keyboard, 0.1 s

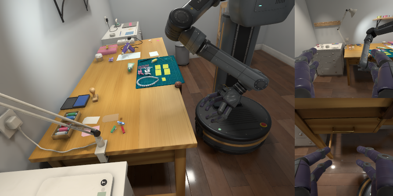R 252 604 646, -72 70 -1, -2 0 100, 76, tips 22 -48 176, 22 47 176, -22 47 176, -22 -47 176. L 677 182 447, -99 7 -8, -7 9 99, 151, tips 22 88 176, 22 -88 176, -22 -88 176, -22 88 176. Camera 1261, -8 58 81, 99 13 0

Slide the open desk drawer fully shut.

esc
